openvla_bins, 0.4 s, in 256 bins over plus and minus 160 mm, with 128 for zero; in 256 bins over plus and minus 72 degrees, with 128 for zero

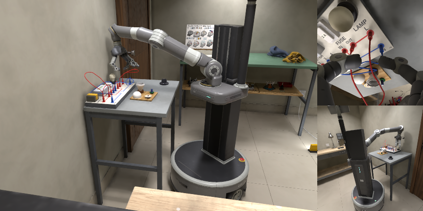R -270 -262 1788, 13 96 23, 78 -24 57, 28, tips 0 -27 158, 30 125 157, 0 25 160, -30 123 158. Base. Camera 1396, -1 -92 -39

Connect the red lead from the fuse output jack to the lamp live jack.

129 70 103 128 128 128 47 128 128 128 128 128 128 128 128 128 128 128 128 128 128 128
